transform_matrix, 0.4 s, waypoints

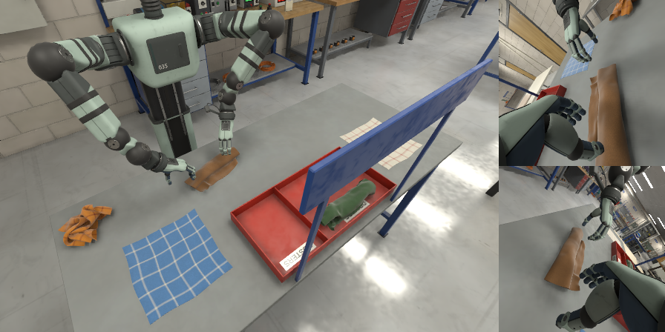R 441 -168 81, 0 -1 -100, 11 99 -1, 66, tips 13 0 104, 18 78 105, 3 78 105, -11 79 103. L 389 51 77, -1 -1 -100, -80 60 0, 50, tips 13 -8 105, 18 -71 106, 3 -71 105, -11 -71 102. Base. Camera 1086 -309 770, -57 40 -72, 58 82 -1
right matrix: -0.994 0.111 -0.004 0.441 0.111 0.994 -0.007 -0.168 0.003 -0.007 -1.000 0.081; gripper: 0.066; thumb: 0.013 0.000 0.104; index: 0.018 0.078 0.105; middle: 0.003 0.078 0.105; ring: -0.011 0.079 0.103
left matrix: -0.601 -0.800 -0.006 0.389 -0.800 0.601 -0.010 0.051 0.012 -0.001 -1.000 0.077; gripper: 0.050; thumb: 0.013 -0.008 0.105; index: 0.018 -0.071 0.106; middle: 0.003 -0.071 0.105; ring: -0.011 -0.071 0.102
base: 0.000 0.000 0.000

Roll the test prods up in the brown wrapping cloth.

right matrix: -0.999 -0.054 -0.005 0.452 -0.054 0.999 -0.007 -0.130 0.005 -0.007 -1.000 0.076
left matrix: -0.803 -0.595 0.000 0.399 -0.595 0.803 -0.013 0.064 0.008 -0.010 -1.000 0.075; thumb: 0.013 -0.007 0.104; ring: -0.011 -0.070 0.103
